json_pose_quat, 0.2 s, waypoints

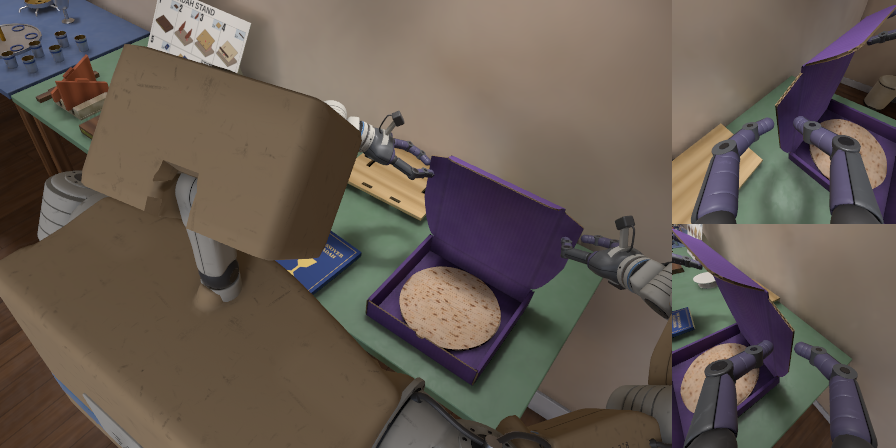R 647 -245 1039, 59 65 -47, 74 -68 0, 24, tips 0 -21 146, 0 20 146. L 661 91 1037, 54 -70 -47, -79 -62 1, 22, tips 0 19 146, 0 -19 147. Base. Camera -176 -277 1771, 57 41 -72, 60 -80 2
{"right": {"position": [0.647, -0.245, 1.039], "rotation": [0.207, -0.786, -0.345, -0.469], "gripper": 0.024, "thumb": [0.000, -0.021, 0.146], "index": [0.000, 0.020, 0.146]}, "left": {"position": [0.661, 0.091, 1.037], "rotation": [0.228, 0.772, -0.374, 0.460], "gripper": 0.022, "thumb": [0.000, 0.019, 0.146], "index": [0.000, -0.019, 0.147]}, "base": [0.000, 0.000, 0.000]}

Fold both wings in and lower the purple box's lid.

{"right": {"position": [0.657, -0.235, 1.031], "rotation": [0.210, -0.784, -0.339, -0.476], "gripper": 0.017, "thumb": [0.000, -0.017, 0.146], "index": [0.000, 0.015, 0.146]}, "left": {"position": [0.670, 0.080, 1.029], "rotation": [0.228, 0.769, -0.370, 0.469], "gripper": 0.012, "thumb": [0.000, 0.013, 0.146], "index": [0.000, -0.013, 0.147]}, "base": [0.000, -0.001, 0.001]}
